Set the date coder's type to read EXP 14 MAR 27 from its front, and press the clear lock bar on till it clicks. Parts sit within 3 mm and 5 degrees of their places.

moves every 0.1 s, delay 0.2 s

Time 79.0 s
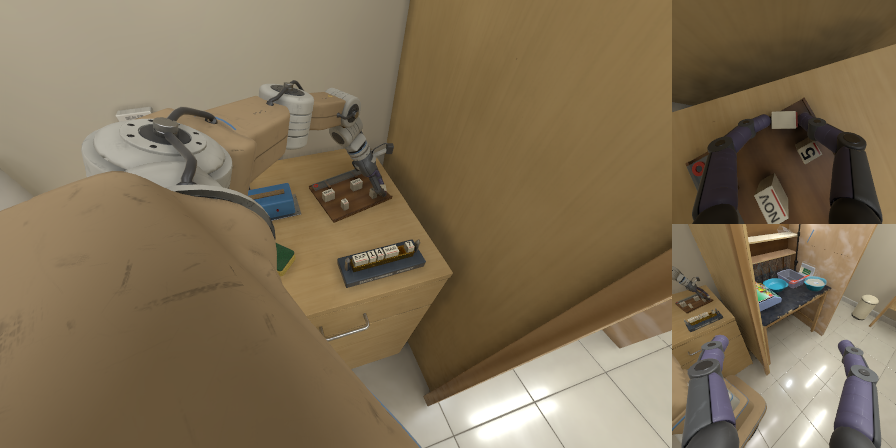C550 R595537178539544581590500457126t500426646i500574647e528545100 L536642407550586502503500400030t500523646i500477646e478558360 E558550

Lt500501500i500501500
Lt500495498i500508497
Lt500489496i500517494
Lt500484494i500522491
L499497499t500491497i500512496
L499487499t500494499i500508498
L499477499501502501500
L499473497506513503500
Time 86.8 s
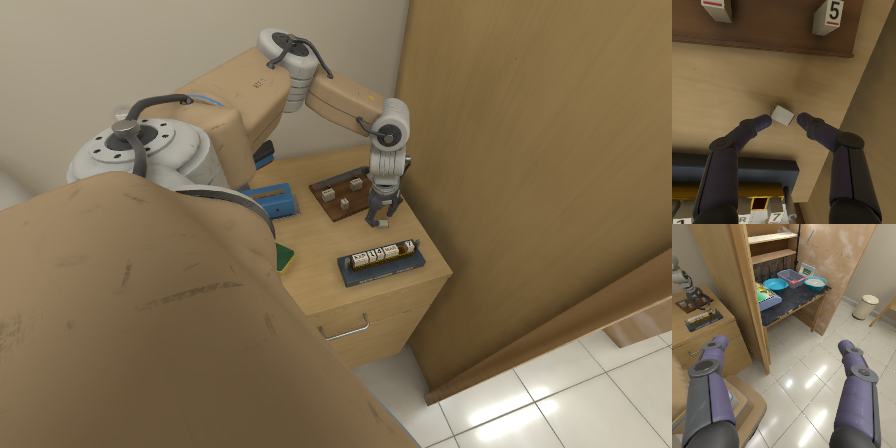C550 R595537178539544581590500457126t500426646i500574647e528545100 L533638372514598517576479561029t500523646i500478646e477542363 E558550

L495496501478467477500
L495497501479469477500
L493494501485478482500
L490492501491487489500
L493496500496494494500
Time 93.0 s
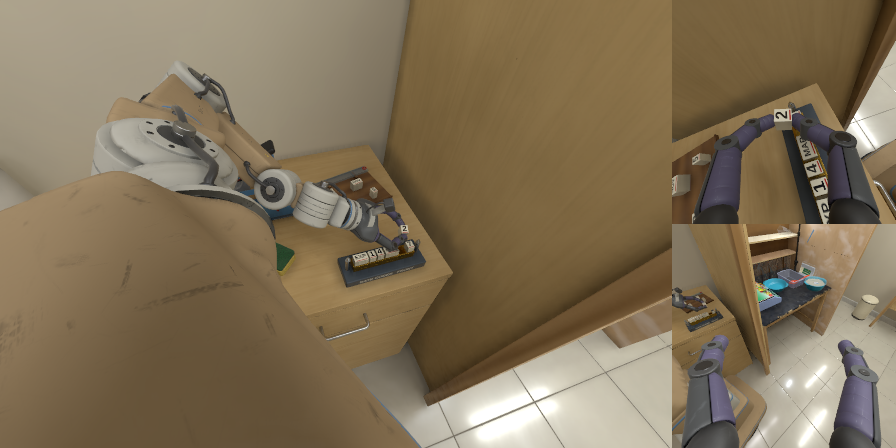C550 R595537178539544581590500457126t500426646i500574647e528544101 L538619345578558522512521403014t500515645i500484646e440551358 E558550

L500509497494494498500t500488495i500518493
L499508499t500493497i500511496
L500505500t500494498i500509497
L500503500
hold
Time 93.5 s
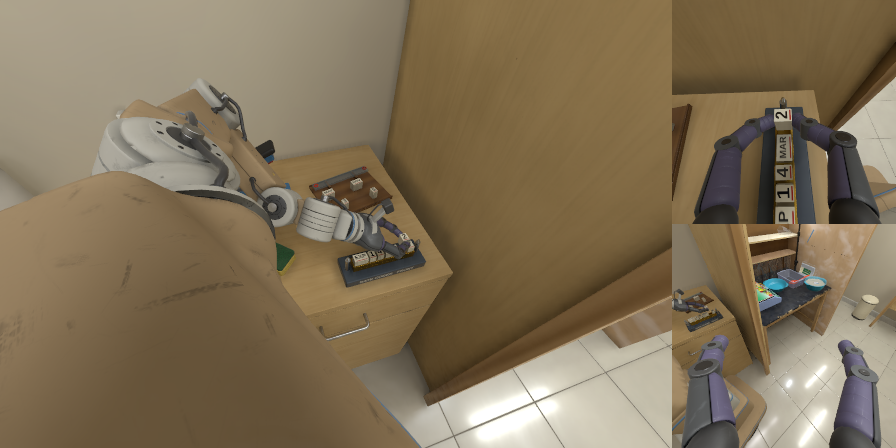C550 R595537178539544581590500457126t500426646i500574647e528544101 L539624343578558525530501405015t500516646i500484646e445558358 E558550

hold
hold
L499502500500501500500
L500506500
L500507500500501500500
L499506500
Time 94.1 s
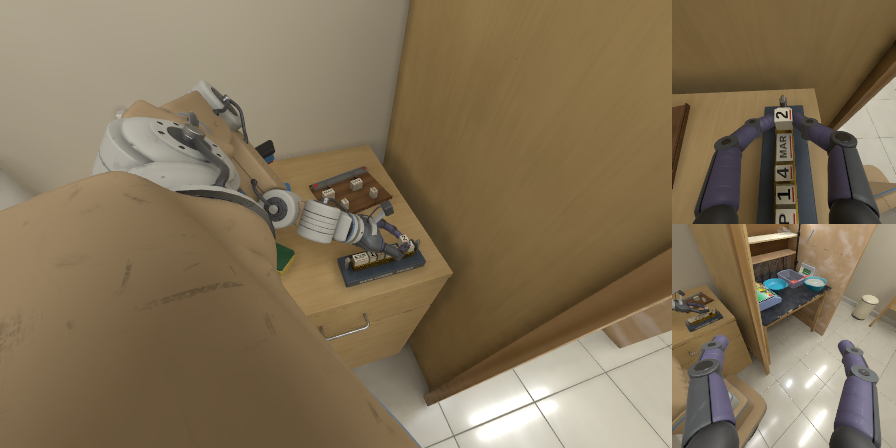C550 R595537178539544581590500457126t500426646i500574647e528544101 L538626343578558524529501404016t500516646i500484646e445558358 E558550

L499504500
L500503500
L500501500
hold
hold
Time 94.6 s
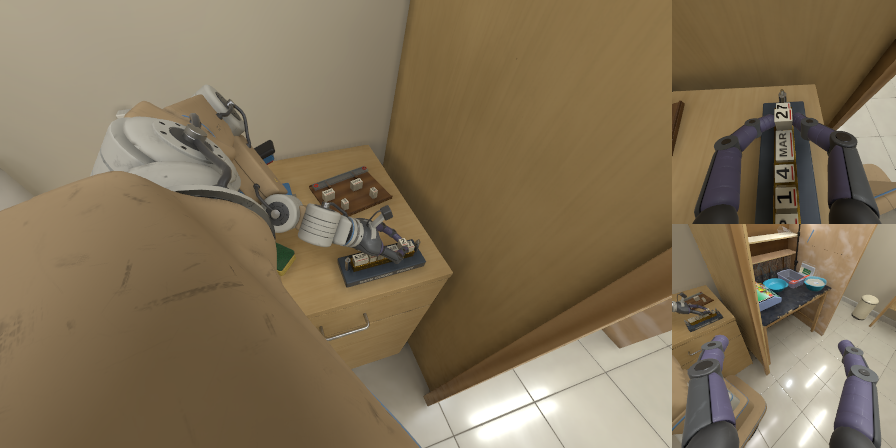C550 R595537178539544581590500457126t500426646i500574647e528544101 L539629343578558524528501404016t500516646i500484646e446560358 E558550

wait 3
L499500500500499500500
L499501500
L499502499
L499503499e504501501
L499504500
L500503500
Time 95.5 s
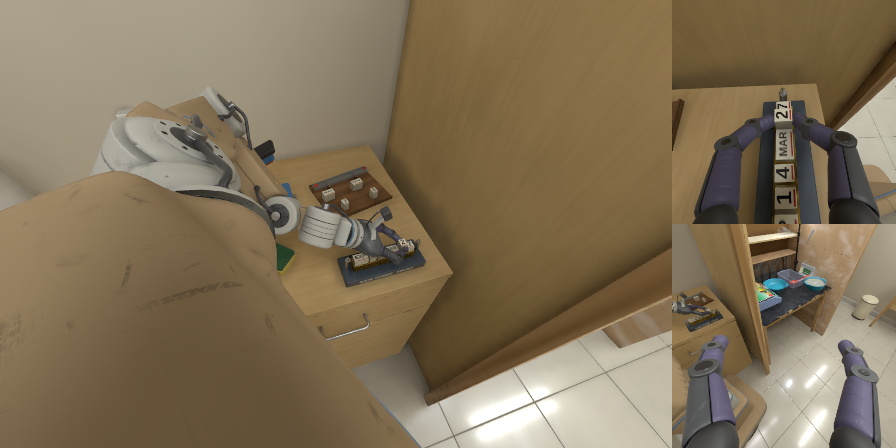C550 R595537178539544581590500457126t500426646i500574647e528544101 L538630343578558524529501404016t500516646i500484646e447561358 E558550

L499504500
L498505500t500492497i500511496
L499505500t500490496i500513495
L499504500t500489495i500515494
Lt500487495i500518493
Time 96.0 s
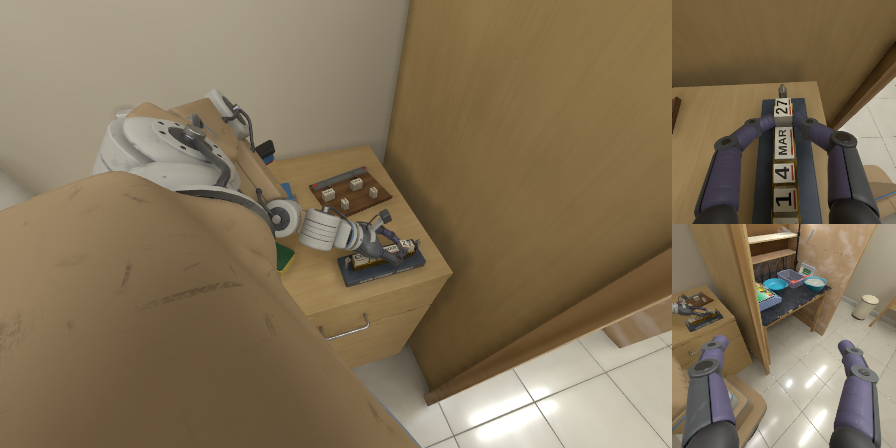C550 R595537178539544581590500457126t500426646i500574647e528544101 L539632343578558524529501404015t500516646i500484646e448562358 E558550

Lt500486495i500520492
Lt500486494i500521491
hold
L498496499t500486494
L499491499
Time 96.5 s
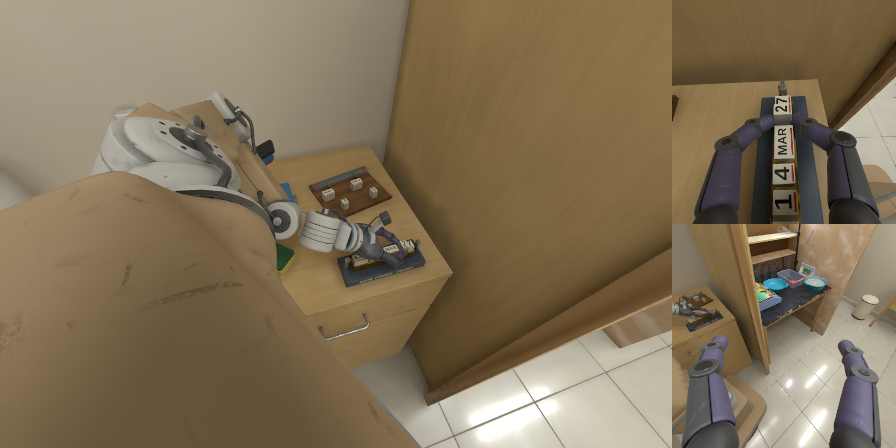C550 R595537178539544581590500457126t500426646i500574647e528544101 L539633343578558524529501404015t500515646i500484646e448562358 E558550

L499489500
L499490500t500488495i500518493
L500494499t500493497i500511496
L500496500t500494498i500509497
hold
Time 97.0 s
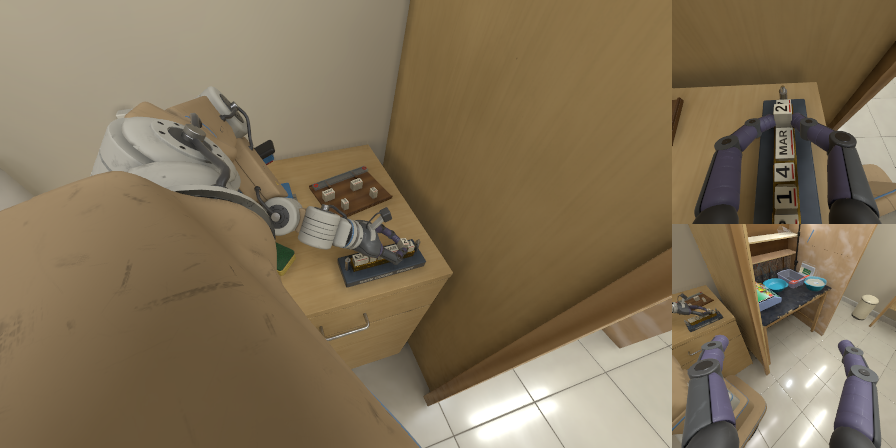C550 R595536178539544581590500457126t500426646i500574647e528544101 L538630343577558524529501404015t500515646i500484646e447560358 E558550

hold
hold
hold
L499500499501500495500
L498501499503500490500
L497502499504500487500t500492497i500510496
